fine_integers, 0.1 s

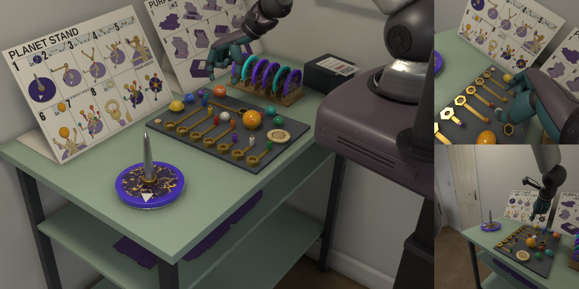R 563 -21 152, -11 25 -96, 93 36 -1, 31, tips 15 14 125, 15 75 125, 6 43 74, -10 40 66, -21 39 60. Base. Camera -308 833 764, 60 -57 -56, -69 -72 0
56332,-2069,15166,-16438,-23939,-2136,3070,1523,1379,12471,1519,7550,12536,628,4348,7426,-977,3990,6618,-2117,3861,5959,0,0,0

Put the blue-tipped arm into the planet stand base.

61365,3179,10556,-13756,-24124,-2794,2541,1521,1877,12463,1516,7474,12537,663,4405,7467,-977,4090,6620,-2116,3959,5912,-3,-6,1
